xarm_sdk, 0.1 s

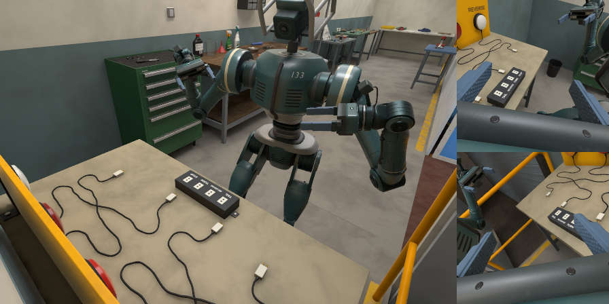R 241 -273 325, 53 80 -30, 75 -60 -28, 110. L 331 168 334, 15 -96 -22, -99 -14 -4, 110. Base. Camera 990 289 611, -74 -41 -53, -51 86 4
right.set_servo_cartesian([240.7, -273.2, 325.4, -136.3, -65.7, 10.1])
right.set_gripper_position(850)
left.set_servo_cartesian([330.5, 167.9, 334.4, -168.6, -77.0, -93.0])
left.set_gripper_position(850)
base.move(0.0, 0.0, 0.0)

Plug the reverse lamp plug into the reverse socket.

right.set_servo_cartesian([241.2, -273.1, 325.3, -136.3, -65.7, 10.1])
left.set_servo_cartesian([331.0, 168.0, 334.3, -168.7, -77.0, -92.9])
base.move(55.1, -7.0, -2.6)
